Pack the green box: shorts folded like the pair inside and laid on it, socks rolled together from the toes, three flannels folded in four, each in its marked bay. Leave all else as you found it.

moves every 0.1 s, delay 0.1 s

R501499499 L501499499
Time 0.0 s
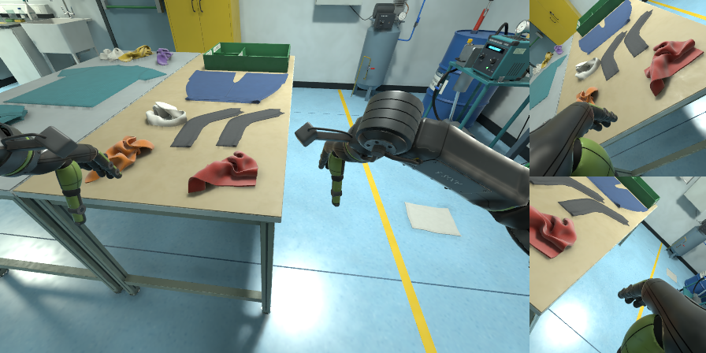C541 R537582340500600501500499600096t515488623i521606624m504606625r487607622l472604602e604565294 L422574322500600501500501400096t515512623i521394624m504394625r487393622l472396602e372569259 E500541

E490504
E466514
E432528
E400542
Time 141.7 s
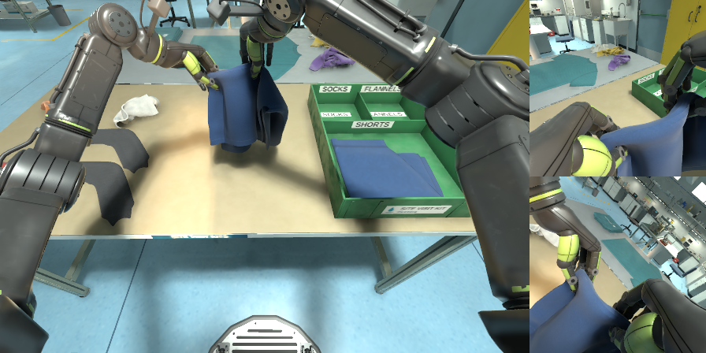C550 R494558377493598516461482590003t514543622i523561626m504562626r487557622l473556610e570540311 L470568382555583487470505405000t518453622i521436627m504448623r488448622l472446609e412569303 E500550

R501497489499489500500i497478491 L499488485504502506500
R502497490499488500500 L499489485504501506500
R501497490499488500500t505529484 L500489485503501506500
R501497490499488499500 L500489485503502506500
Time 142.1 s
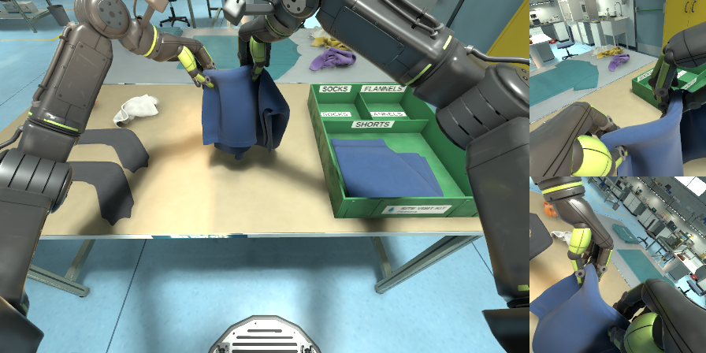C550 R494558374491599514448483584003t515543622i523561626m504562626r488556622l473556610e574541310 L469565377547587490467507406000t518453622i521436627m504448623r488448622l472446609e408567302 E500550

R501497490499488499500 L500489484503502506500
R501498490499489500500 L499489484504501506500
R501497489499489500500 L499489484504501506500
R501497489499488500500 L500489485503502506500
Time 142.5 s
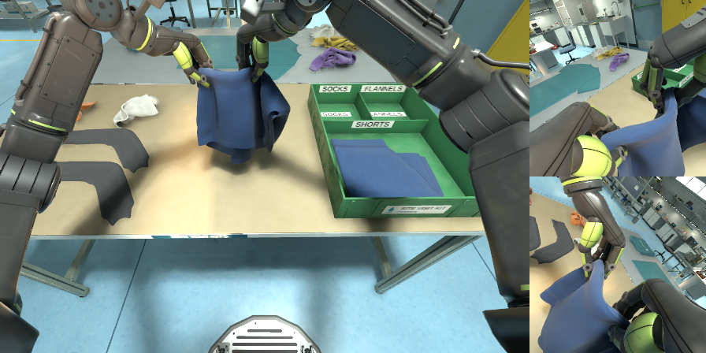C550 R494557369490599511432485572003t516543622i523561626m504562626r488556622l473556610e576542310 L468561370538592495465509407000t518453622i521436627m504448623r488448622l472446609e405565301 E500550

R501497492500492500500 L500492489502502504500
R501498497500497500500
hold
R501499499
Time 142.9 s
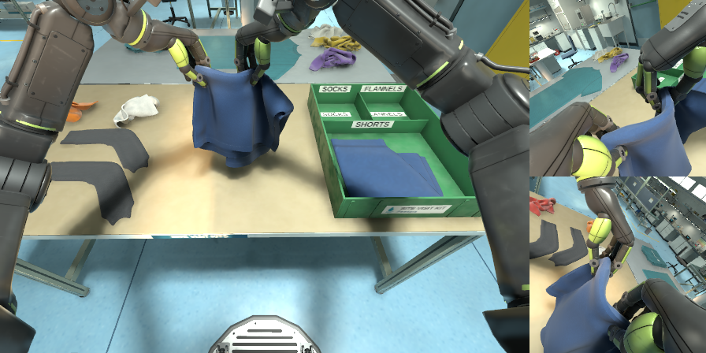C550 R494557367489599509424486564003t516543622i523561626m504562626r488556622l473556610e576543310 L467558367533594498463511408000t518453622i521436627m504448623r488448622l472446609e404564300 E500550

Rr500498500
L501498498
hold
Rr500498499
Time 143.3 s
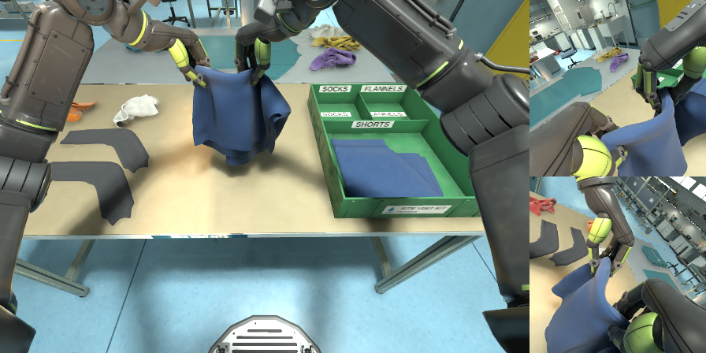C550 R494557367489599509424486564003t516543622i523561626m504562626r487556622l473556610e576543310 L467558367533594497463511408000t518453622i521436627m504448623r488448622l472446609e404564300 E500550

hold
hold
hold
hold
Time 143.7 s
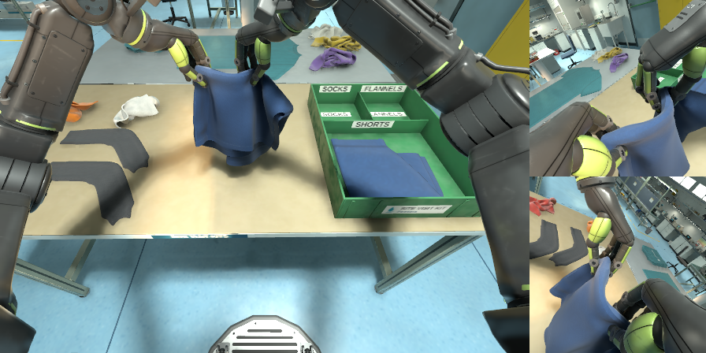C550 R494557367489599509424486564003t516543622i523561626m504562626r487555622l473556610e576543310 L467558367533594497463511408000t518453622i521436627m504448623r488448622l472446609e404564300 E500550

hold
hold
hold
hold
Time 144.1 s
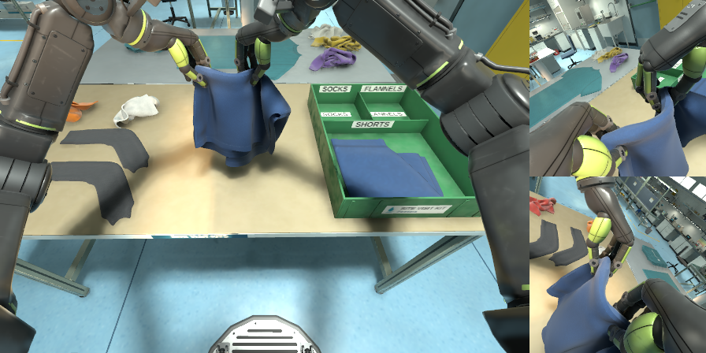C550 R494557367489599509424486564003t516543622i523561626m504562626r487555622l473556610e576543310 L467558367533594497463511408000t518453622i521436627m504448623r488448622l472446609e404564300 E500550

hold
hold
hold
hold
